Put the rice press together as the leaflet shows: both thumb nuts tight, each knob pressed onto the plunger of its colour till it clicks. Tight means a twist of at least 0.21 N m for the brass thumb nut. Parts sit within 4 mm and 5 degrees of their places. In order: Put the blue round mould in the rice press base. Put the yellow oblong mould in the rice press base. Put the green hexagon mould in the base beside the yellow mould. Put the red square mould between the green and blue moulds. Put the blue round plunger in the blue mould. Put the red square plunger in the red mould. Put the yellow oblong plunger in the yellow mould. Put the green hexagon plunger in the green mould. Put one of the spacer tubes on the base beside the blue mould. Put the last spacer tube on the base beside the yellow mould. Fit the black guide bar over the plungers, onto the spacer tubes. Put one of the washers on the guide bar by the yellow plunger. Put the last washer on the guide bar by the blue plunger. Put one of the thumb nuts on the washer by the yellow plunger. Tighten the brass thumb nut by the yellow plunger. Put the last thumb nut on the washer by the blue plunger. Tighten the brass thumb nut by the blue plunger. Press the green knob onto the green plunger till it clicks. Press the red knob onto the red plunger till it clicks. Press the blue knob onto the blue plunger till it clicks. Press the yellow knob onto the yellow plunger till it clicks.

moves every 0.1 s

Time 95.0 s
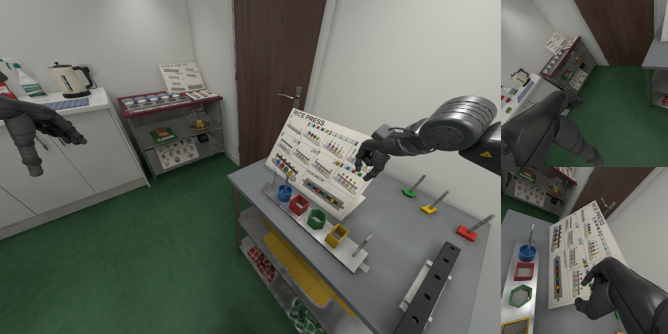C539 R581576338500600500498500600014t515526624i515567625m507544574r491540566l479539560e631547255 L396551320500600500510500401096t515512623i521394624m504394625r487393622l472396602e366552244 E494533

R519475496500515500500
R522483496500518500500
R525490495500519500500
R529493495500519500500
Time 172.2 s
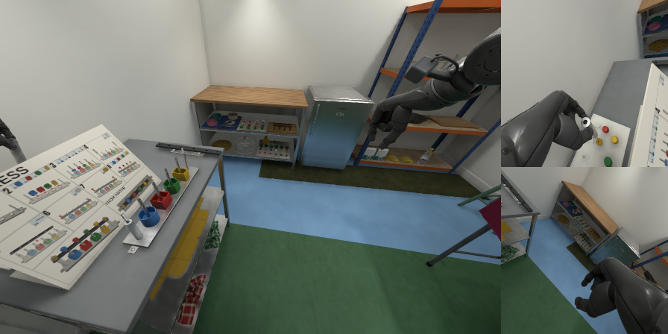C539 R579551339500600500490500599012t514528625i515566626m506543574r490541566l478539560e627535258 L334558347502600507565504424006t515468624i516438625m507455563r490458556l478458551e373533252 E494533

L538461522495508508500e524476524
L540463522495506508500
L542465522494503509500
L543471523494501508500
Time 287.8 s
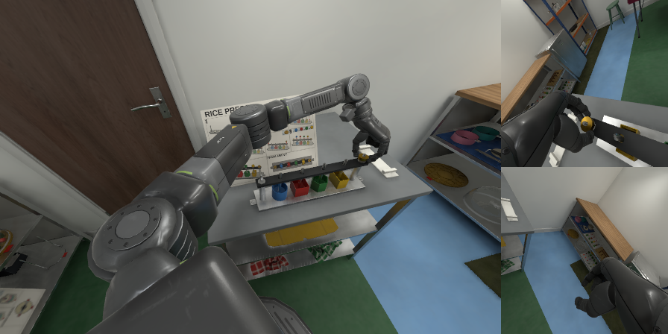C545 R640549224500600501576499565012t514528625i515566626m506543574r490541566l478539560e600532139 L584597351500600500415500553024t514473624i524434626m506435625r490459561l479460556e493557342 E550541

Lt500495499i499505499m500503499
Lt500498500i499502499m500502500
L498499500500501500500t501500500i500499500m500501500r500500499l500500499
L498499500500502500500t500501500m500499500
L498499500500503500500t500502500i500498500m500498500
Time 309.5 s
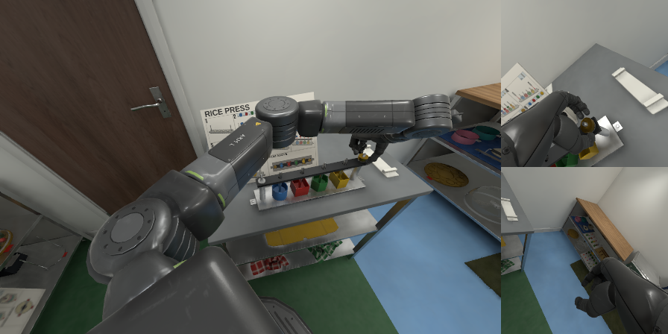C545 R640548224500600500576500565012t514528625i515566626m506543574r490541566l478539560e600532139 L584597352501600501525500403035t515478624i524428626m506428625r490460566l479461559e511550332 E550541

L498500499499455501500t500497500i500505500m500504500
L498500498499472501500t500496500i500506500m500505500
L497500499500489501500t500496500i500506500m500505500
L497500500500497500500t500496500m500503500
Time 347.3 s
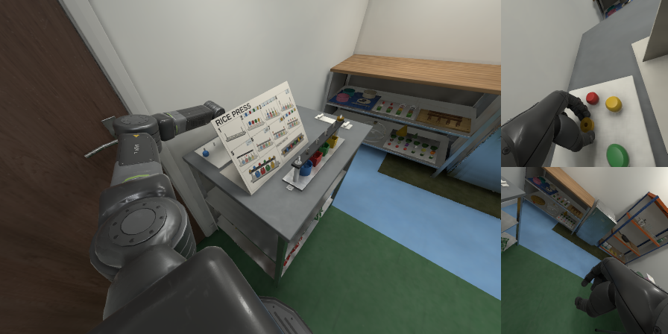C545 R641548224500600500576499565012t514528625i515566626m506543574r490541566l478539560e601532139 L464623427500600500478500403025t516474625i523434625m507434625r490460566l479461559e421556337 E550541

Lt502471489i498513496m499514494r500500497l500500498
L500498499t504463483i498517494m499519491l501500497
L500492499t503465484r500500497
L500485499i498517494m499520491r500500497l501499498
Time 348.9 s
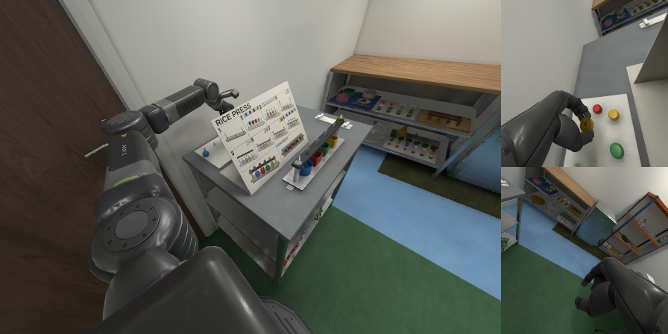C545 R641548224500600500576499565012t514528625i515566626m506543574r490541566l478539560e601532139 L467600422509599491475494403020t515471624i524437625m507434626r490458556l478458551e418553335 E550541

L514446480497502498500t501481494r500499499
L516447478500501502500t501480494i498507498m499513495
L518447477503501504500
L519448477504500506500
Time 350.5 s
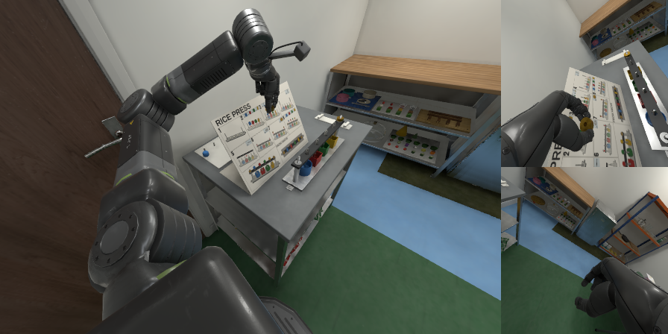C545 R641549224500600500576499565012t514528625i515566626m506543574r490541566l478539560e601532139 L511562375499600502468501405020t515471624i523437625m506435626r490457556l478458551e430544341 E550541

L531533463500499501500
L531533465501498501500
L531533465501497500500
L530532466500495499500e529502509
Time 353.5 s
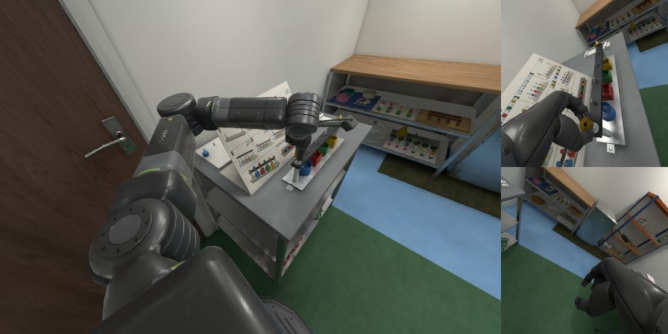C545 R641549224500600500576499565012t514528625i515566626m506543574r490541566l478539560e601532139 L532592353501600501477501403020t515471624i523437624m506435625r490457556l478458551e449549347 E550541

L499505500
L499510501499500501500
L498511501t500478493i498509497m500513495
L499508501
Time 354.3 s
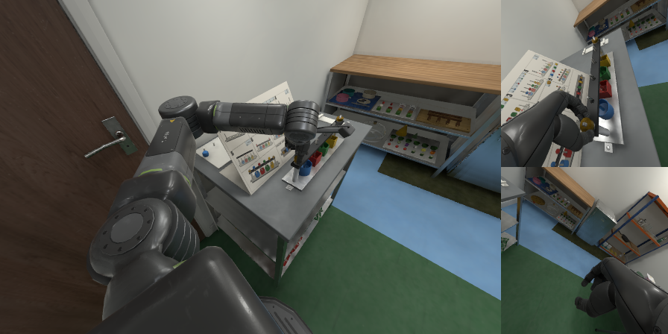C544 R641549224500600501576499565012t514528625i515566626m506543574r490541566l478539560e601532139 L532597353500600500477500403020t515472624i523437624m507435625r490457556l478458551e448551347 E550541

L498499501500537500500
L498499501500545499500i499507498
L498499501500546499500t499480494e466501490
L498499501501547499500
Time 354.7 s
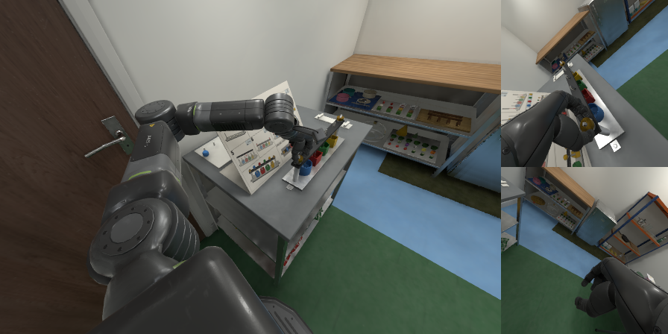C545 R640548224500600501576499565012t514528625i515566626m506543574r490541566l478539560e601531139 L532596353499600500422499438020t516472624i523437625m506436625r490457556l478458551e435551344 E550541

L498499501501547499500
L499499502500546499500
L499499502500545499500t498481494m500510496
L499499502500546499500t498482494e509499503
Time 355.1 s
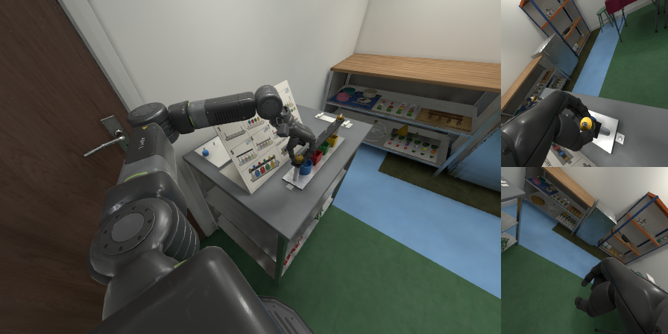C545 R640548224500600501576499565012t514528625i515566626m506543574r490541566l478539560e601532139 L531596352499600500401499490020t516471624i523437625m506435625r490457556l478458551e430552342 E550541

L500500502500544499500t498485496i499506498m500508497
L500499502500531499500t499494499i500502499m500503499
L500499502500514500500t500501500i500499500m500499500
L500499502500505500500i500499500m500499500
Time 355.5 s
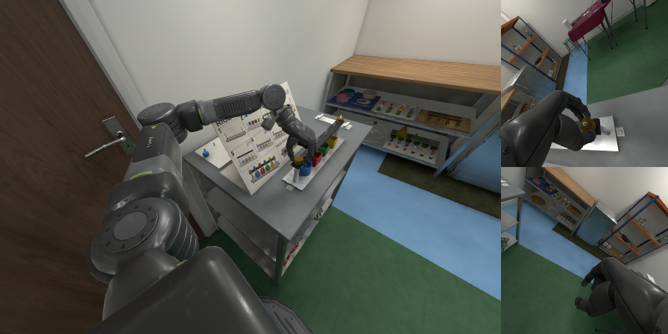C544 R641549224500600500576500565012t514528625i515566626m506543574r490541566l478539560e601532139 L532597353500600500406500534023t518473625i524435625m506434626r490457556l478458551e436553344 E550541

L500499501500503500500t499502500i500499500m500498500
L500499501500503500500t499502500i500498500m500498500
L500499500500500500500t499505500i499495500m500495500r500500501l500500501
L500500500500485500500t498505500i500494500m500495500r500502504l500501504
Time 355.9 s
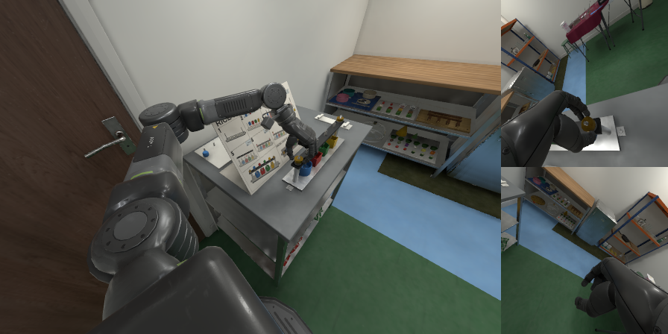C545 R641549224500600500576499565012t514528625i515566626m506543574r490541566l478539560e601532139 L532597353500600500407500536029t517476625i523432625m506431626r490457556l478458551e436553344 E550541

L499500499500467500500t498503500r500503505l501503504
L499498499500458499500r500502506l500501504
L499497499500456499500l500500503
L500498499500456500500l500500503
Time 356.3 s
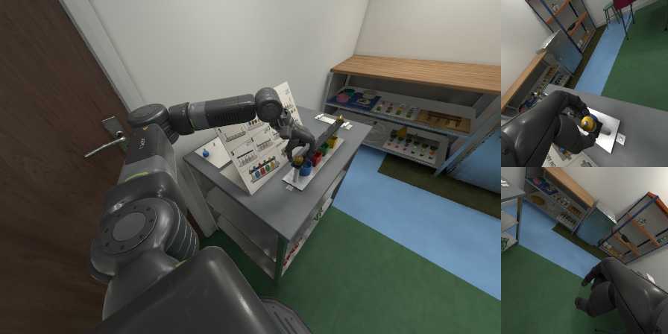C544 R641549224500600501576499565012t514528625i515566626m506543574r490541566l478539560e601532139 L532597353500600500403500476036t515479625i524428625m506428626r490460563l478460556e431553342 E550541

L500500499500455500500r500500502e505495502
L501499499500453500500r500500502l500500502
L501498500500450500500r500500502l501500502
L500500500500448500500r500500502
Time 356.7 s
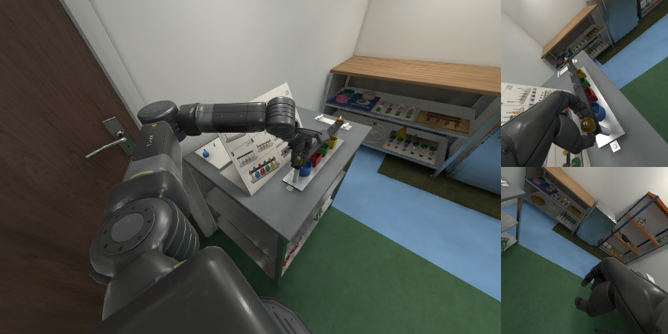C544 R641549224500600500576499565012t514528625i515566626m506543574r490541566l478539560e601532139 L532597353500600499441500419036t515479625i524428625m506428626r490460565l479461559e437552344 E550541

L500500500501446500500e546497512
L500500500500445501500
L500499500500445501500e557493506
L500499499500445501500e553483502
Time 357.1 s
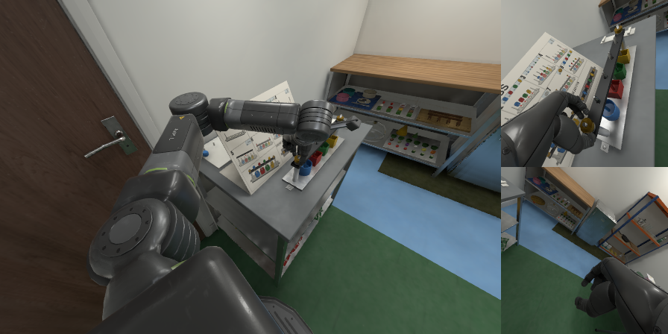C545 R641548224500600501576499565012t514528625i515566626m506543574r490541566l478539560e601532139 L532597353501600500505500400036t515479625i524428625m506428626r490460566l479461560e456550348 E550541

L499499499500446501500e549470497
L499499499499446502500e544465493
L499498499499445501500e542463489
Re500500500 L499499499500446501500t500498500m501502500e537466486
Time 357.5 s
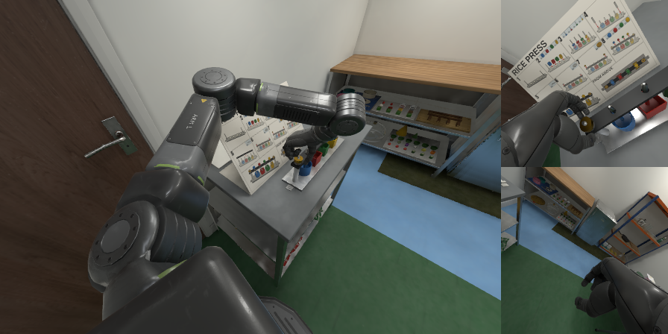C545 R641549224500600500576500565012t514528625i515566626m506543574r490541566l478539560e601532139 L532597353500600500580500441036t515479625i524428625m506428626r490460566l479461560e474537346 E550541

L499498500500460501500t500494500i500504501m501506500e526474488
L499498500500480500500
Lt500495500i500505500m500504500e503493497
L498500500499498500500t500496499m500503499e503493497
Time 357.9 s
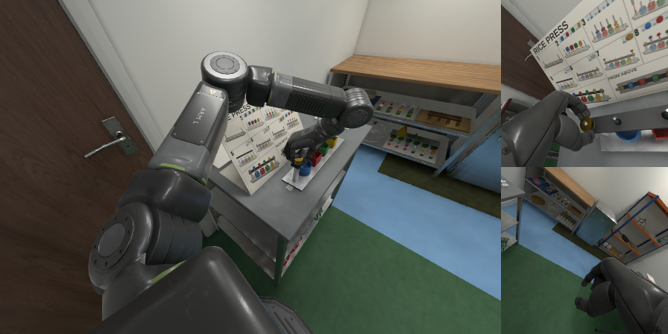C545 R641549224500600500576500565012t514528625i515566626m506543574r490541566l478539560e601532139 L532597353500600500594500465025t515473625i524432626m507433626r490460566l479461560e481530342 E550541

L499499500500498500500t501489497i499505498m499506497r500500497l500500498e502493497
L499499500500498500500t501488496m499506497
L499499500500514500500t501487497i499506499m499508498r500500497l501500497
L498499500500535500500t501485496i500507499m500510497r500500497
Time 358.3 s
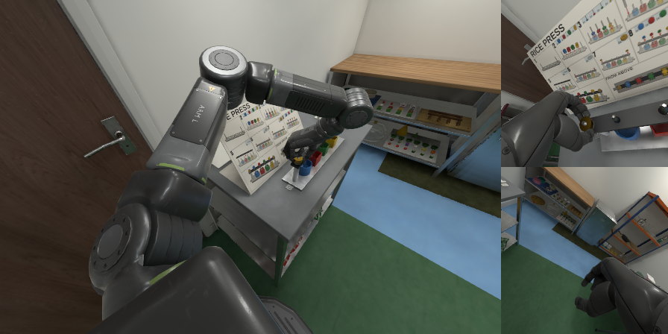C545 R641549224500600501576500565012t514528625i515566626m506543574r490541566l478539560e601532139 L531597353500600500592500460022t516471624i523434625m506434625r490460563l479461557e480528342 E550541

L498499500500549500500t501482495i499508498m500511496r500500497l501500498
L498499500500552500500t500484495i499506498m500509497r500500497l500500498
L498499501500553500500t499488497i499503499m500506498r500500497l500500498
L498499501500553500500t499492498i500501500m500505499l500500498
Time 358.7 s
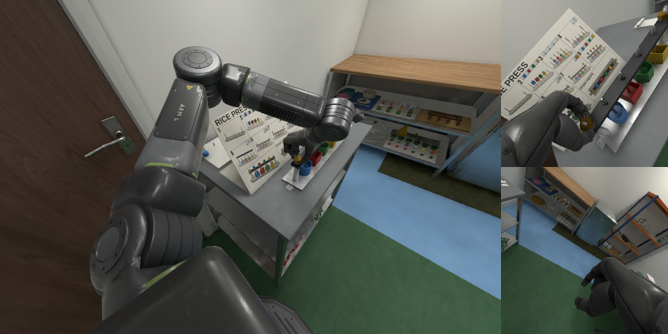C545 R641548224500600501576499565012t514528625i515566626m506543574r490541566l478539560e601532139 L532597353500600500533500406021t516472624i523436625m506435625r491460559l479460554e468527344 E550541

L498499501500553500500t498494499m500503499r500499498l500499498e449507503
L498499501500553499500t498495499i501500500m500502499
L499499501500553499500t498496499i500499500r499498499l500499499
L499499501500553499500t498497499m501501499r499499501l500500501
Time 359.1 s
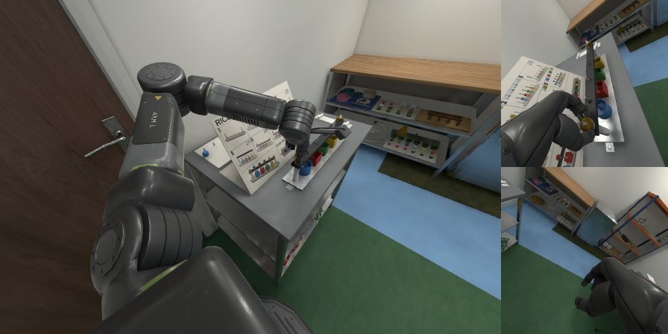C545 R641548224500600501576499565012t514528625i515566626m506543574r490541566l478539560e601532139 L532597353499600500458500409023t516473625i524435625m506435625r490459558l479459553e447532344 E550541

L499499501500551499500t498498499r499499502l500500502
L499499501500548499500t498496499r500500503l500501502
L499499501500545499500t498492498i500502499m500503499r500500501
L499499501500541499500t499488497i500504499m499505499r500500499l500500499e485507495
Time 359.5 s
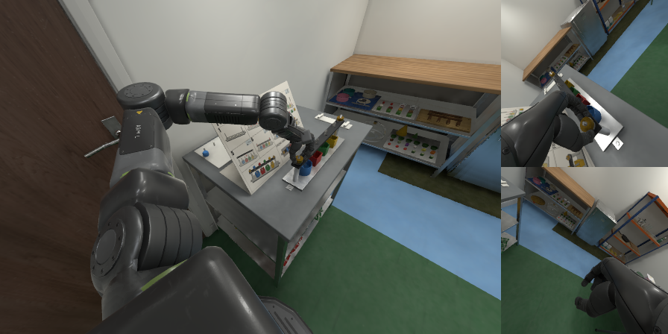C545 R641548224500600501576499565012t514528625i515566626m506543574r490541566l478539560e601532139 L532597352499600500414499449023t516473624i523434625m507434625r490459560l478460555e432540342 E550541

L500499502499540499500t499487497i500504499m499506498r500499497l501499498
L500498502499540499500i499505499m500507498l501499498e501508502
L500498502499540499500i499504499r500499498l500499498e506513505
Re500500500 L500499502499538499500t498490497i499503499m500505498r500499498e512514506
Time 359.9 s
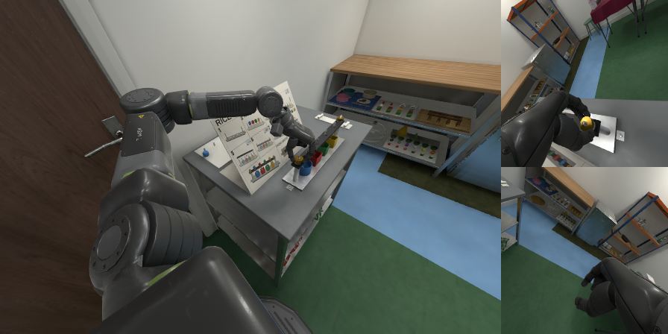C545 R641548224500600501576499565012t514528625i515566626m506543574r490541566l478539560e601532139 L531597353500600501401500512022t516471624i523435625m507434626r490458557l478459552e432543342 E550541

L501498501499525499500t497493498i500502500m500504499
L501498501t497495499i500501500m500503499
Lr500500501
Lt497495499m500502499r500501502l501500501
Lt497496499i500500499r500501502l501501502
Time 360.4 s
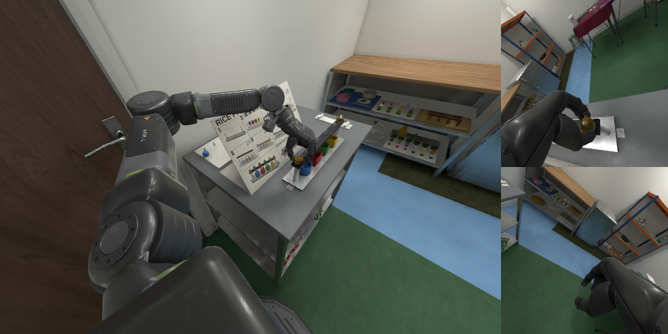C545 R641548224500600501576499565012t514528625i515566626m506543574r490541566l478539560e601532139 L532597353500600500404500527023t516473625i524435625m507434626r490458557l478459552e434545343 E550541

L501499501500500500500t499498500i500500499m500501500r500500501l500500501
L501499501500501500500t500499500i500500501m500501500r500499499l499500499
Lt500501500i500499501m500499500
L500499501499502501500t499501500i500498501m500498500
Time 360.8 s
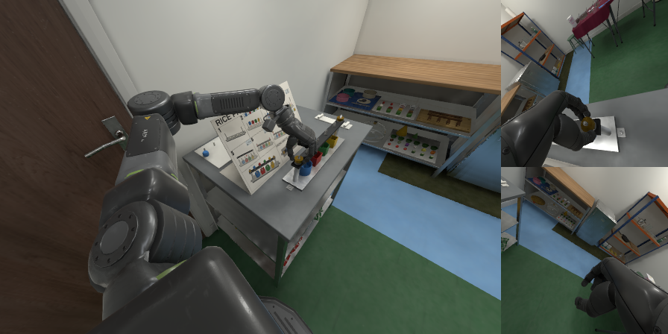C545 R641548224500600501576499565012t514528625i515566626m506543574r490541566l478539560e601532139 L532597353501600501404500528025t517474625i524434626m507434626r490457557l477459552e434545343 E550541

L500499500499493501500t499502500i500498500m500497500r500500499
L500499500500476500500t499502500i500497500m500497500
L499499500500463500500t499504499i500496499m500495499r500501502l501500501
L499499499500458499500i500497500m500497500r500503504l501500503
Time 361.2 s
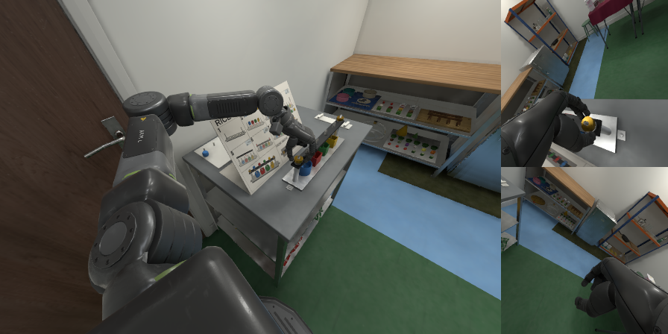C545 R641548224500600500576500565012t514528625i515566626m506543574r490541566l478539560e601532139 L531597353499600500400499500032t516477625i524430625m507430625r490458557l478459552e431545342 E550541

L499499498500459499500t499502500i500498500r500502506l501501503
L500499499500458500500m499500500l501503504
L500499500500456500500r500500504l501502503
L501499500500454500500l501501503
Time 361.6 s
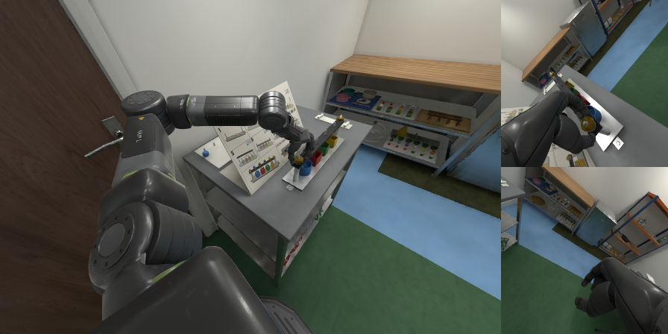C545 R641548224500600500576499565012t514528625i515566626m506543574r490541566l478539560e601532139 L531597353500600500418500443036t515479625i524429625m506428625r490460563l479461557e432544342 E550541

L501499500500451500500r500500502
L501499500500448500500r500500502l500500502
L500499500500446500500
L500499500500446501500e555487506
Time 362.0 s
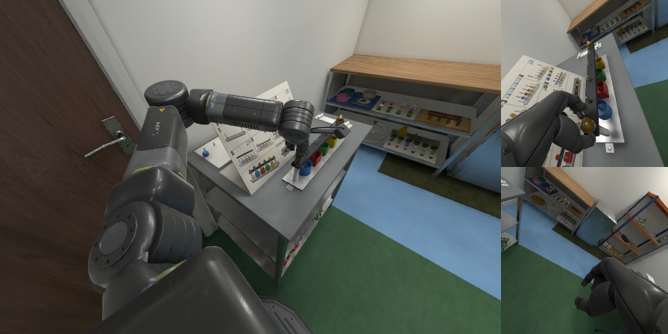C545 R641548224500600500576499565012t514528625i515566626m506543574r490541566l478539560e601532139 L532597353501600500468500405036t515479625i524429625m506428625r490460566l479462559e448541346 E550541

L499500500500447501500
Re500500500 L499500499500447502500e552485498
Re500501500 L499501499499447502500e550474492
L499498500500447501500e546471488
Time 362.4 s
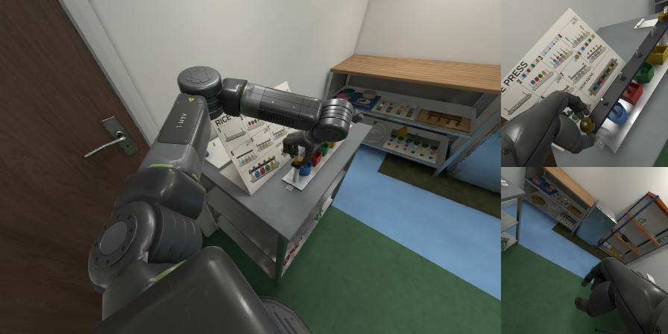C545 R641549224500600500576499565012t514528625i515566626m506543574r490541566l478539560e601532139 L532597353501600500550500413036t515479625i524429625m506428625r490460566l479462559e469534346 E550541

L499498500500446501500e539479488
L499498499500451500500t500495500i500503500m500503500e531485489
L499499499500470500500t500493500i500505500m500505500
L499499500500487500500i500505500m500505500
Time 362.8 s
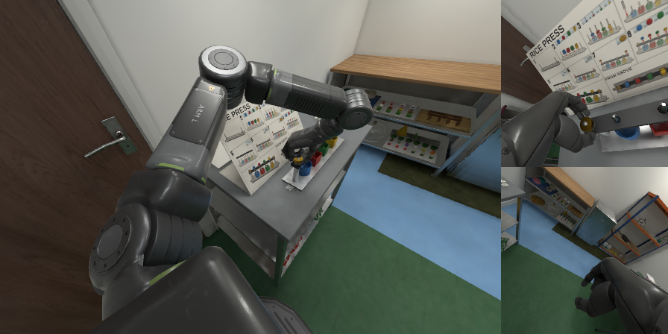C545 R641549224500600500576500565012t514528625i515566626m506543574r490541566l478539560e601532139 L532597353500600501592500461029t515475625i524431625m506431625r490460566l479462559e481527342 E550541

L498500500499496500500t500494499
L498500500499498500500t501486496i499506499m500506498r500500497l500499498
L498500500500498500500t502481494i499508498m500508497l501500497
L499499500500503500500t501485495i499506498m500507497r500500497l501499497
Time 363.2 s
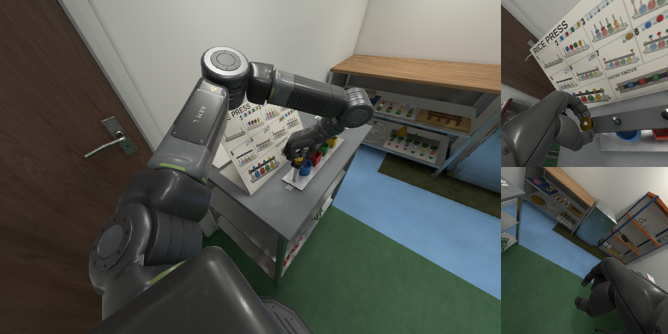C545 R641549224500600501576499565012t514528625i515566626m506543574r490541566l478539560e601532139 L532597353500600500594500466022t516471624i524435625m506434625r490460564l479461557e481528342 E550541

L498499500500522500500t500487497r500500497l501499497
L498499501500542500500t500489497m500505498e480492502
L498499500500552500500i500504499r500500497l500500498
L498499500500552500500t500489497m500504499r500500497l500500498
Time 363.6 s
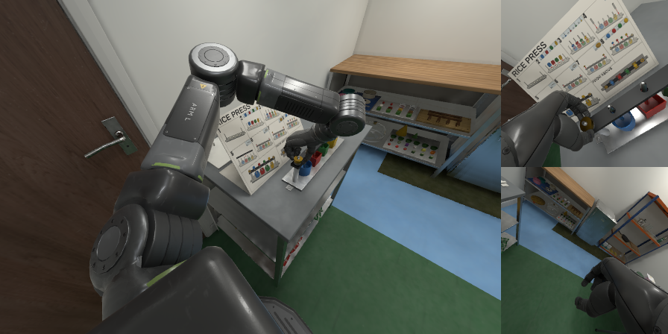C544 R641549224500600501576499565012t514528625i515566626m506543574r490541566l478539560e601532139 L532597353500600500573500432022t515472624i523435625m506434625r491460561l479460555e474526343 E550541

L498499501500552500500t500490498i500503500l500500498e459499504
L499499501500553499500r499499497l500499498e452508505
L499499501500553499500t499491498i499502499m500503499
L498499501500553499500t499493498i499501499m500502499
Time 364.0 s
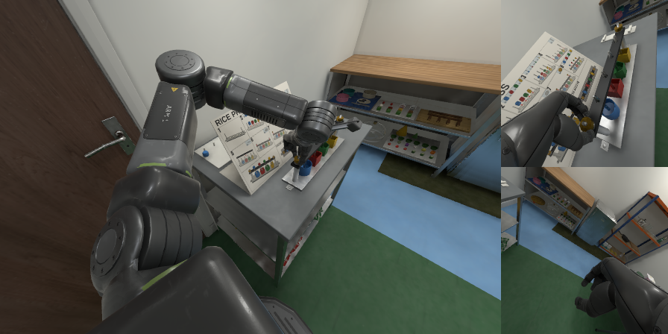C544 R641549224500600501576500565012t514528625i515566626m506543574r490541566l478539560e601532139 L532597353500600499506500400022t515472625i524435625m506434625r490459558l479460552e456528345 E550541

L498499501500553500500t499494499m500501500r500498500l500500501
L499499501500552499500t499495499i500501500r500499502l500500502
L499499502500549499500t499492498i500502500m500503499
L499499502500546499500i500503500r500500501
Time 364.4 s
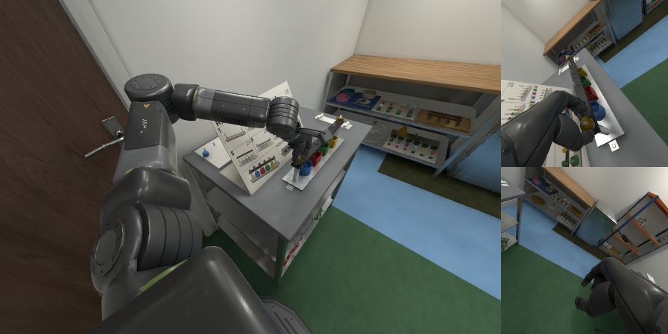C545 R641549224500600501576499565012t514528625i515566626m506543574r490541566l478539560e601532139 L532597353499600500430499429023t516472625i524434625m506434625r490458559l478459553e436537343 E550541

L500499502500543499500r500500499l500500499e478509494
L500499502500541499500t499494498i500502499m500502499
L500499502500539499500t498495499
Re500500500 L500499502500539499500i500501500r500500501l501500501e502514503
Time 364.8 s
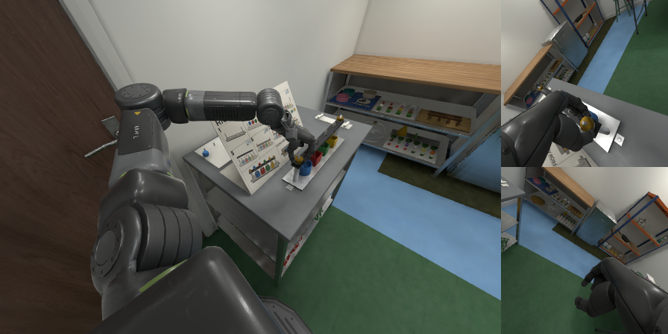C545 R641548224500600501576499565012t514528625i515566626m506543574r490541566l478539560e601532139 L531597353499600501403499474023t516472624i524435625m506434625r490458558l478459552e431540341 E550541

Re500500500 L500498502499540499500t499491498i499503499m500503499e508518506
L501498502499533499500t499487497i499505499m500504499r500499500l501500500
L501498501499518499500t499489497i499504499r500499498l500499499
Lt498490497l500499498
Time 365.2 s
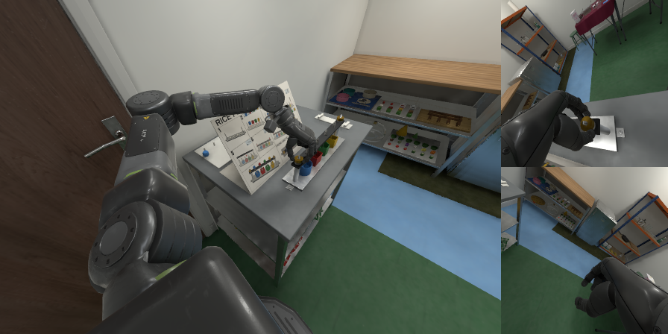C545 R641548224500600501576499565012t514528625i515566626m506543574r490541566l478539560e601532139 L531597353500600500403499525023t516472624i524434625m506434625r490457558l479459553e434545343 E550541

Lt498491498m500503499r500499498
Lt498492498i500503499
Lt498494498i500502499m500502499
L501499501500501500500t499497500i500501500m500501500
Lt500501500i500499500m500499500r500501501
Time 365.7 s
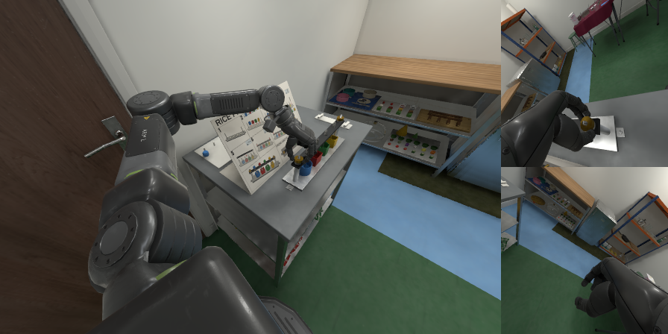C545 R641548224500600501576499565012t514528625i515566626m506543574r490541566l478539560e601532139 L531597353500600501403500526024t516473624i524434625m506434625r490457556l478458551e434545343 E550541

L501498501499502500500
L501499500499500500500t500501500i500498500m500498500
L500499500500486500500t500502500i500497500m500497500
L499499500500470500500t500503499i500496500m500496500
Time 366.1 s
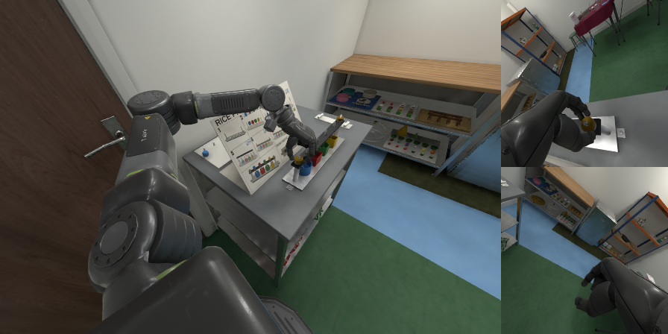C545 R641548224500600500576500565012t514528625i515566626m506543574r490541566l478539560e601532139 L531597353499600500402499520029t516475625i524432625m506432625r490458557l478458551e433545343 E550541

L499499499500461499500t500503499
L500499499500459499500t499502500m500498500r500500502l500501503
L500499499500458500500r500500504
L500499499500456500500i500499500r500501503l501503504
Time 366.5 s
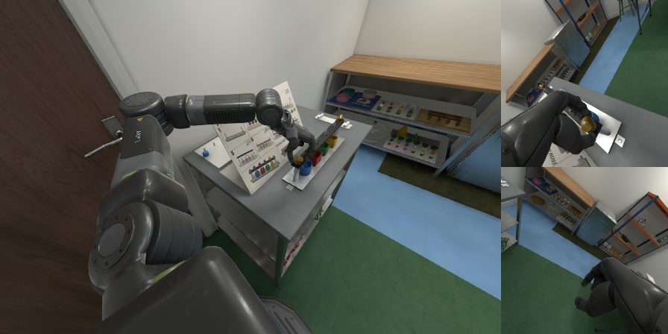C545 R641548224500600501576499565012t514528625i515566626m506543574r490541566l478539560e601532139 L532597353500600500407500464034t516478624i524429625m506429625r490458559l478459554e431545342 E550541

Re500500500 L500499500500455500500l501502503e517499506
L501499500500453500500r500500502l501501503
L500499500500451500500r500500502l500500502
L500499500501448500500l500500502
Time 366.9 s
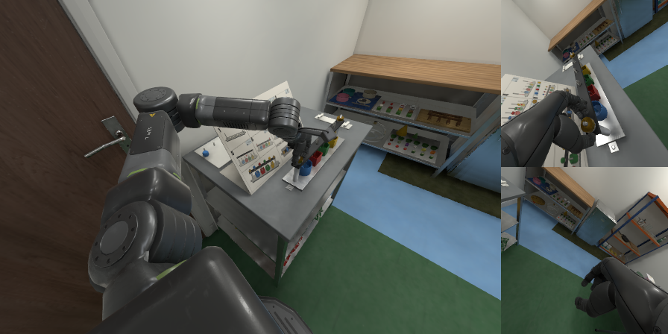C545 R641548224500600500576499565012t514528625i515566626m506543574r490541566l478539560e601532139 L532597353500600499442500418035t515478625i524428625m506429625r490458562l479461557e440543345 E550541

L500500500500448501500r499500502l500500502e551486508
L500499500500447501500e555484504
L500499500500447501500r500500502e553487501
Re500500500 L499500499500447501500r500501501e551480496
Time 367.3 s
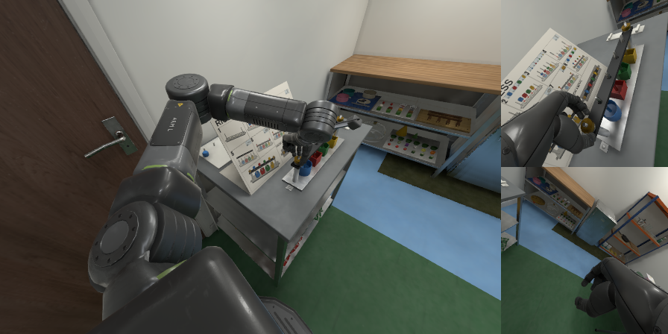C544 R641549224500600501576499565012t514528625i515566626m506543574r490541566l478539560e601532139 L532597353501600500522500403035t515478625i524428625m506429625r490459565l479461559e461539347 E550541

L499501499499448502500r500501501e547470490
L499498499499448501500r500501501e542470487
L498498499500448501500t500499500e536481488
L498499500500460501500t500494500i500504500m500505500
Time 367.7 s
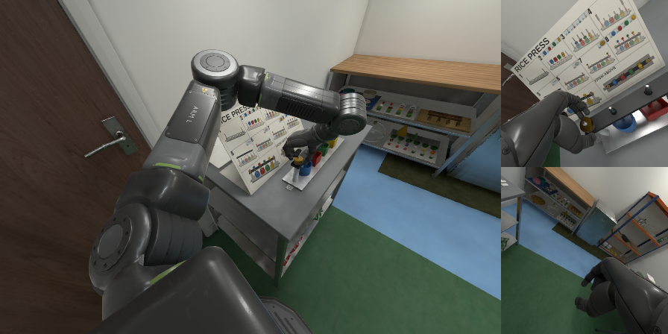C545 R641549224500600500576500565012t514528625i515566626m506543574r490541566l478539560e601532139 L531597353500600500583500444035t515478625i524428625m506429625r490460566l479461559e478528343 E550541

L499498500500479500500
Li500504500m500505500
L498499500500498500500i499500500m500501500
L499499500500498500500t500490497i499503499m500504498r500500498l500500499
